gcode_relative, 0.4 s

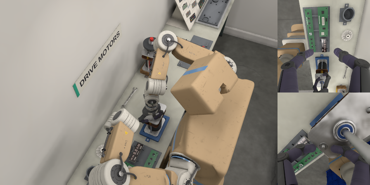R 274 -35 164, 0 1 -100, -69 -72 -1, 29, tips 0 -24 130, 0 22 130. L 296 218 316, 0 0 -100, 100 1 0, 46, tips 0 31 146, 0 -31 146. Base. Camera 3 551 1388, 28 -48 -83, -89 -45 -4

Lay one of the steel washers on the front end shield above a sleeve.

T1 G91 G1 X-0.2 Y-3.7 Z27.7 A-0.1 B0.1 C-2.4 S21.6
T1 M100 (thumb) 0.0 6.1 -1.7
T1 M100 (index) 0.0 -4.6 -2.1
T2 G91 G1 X0.0 Y0.0 Z0.0 A0.0 B0.0 C0.0 S46.1
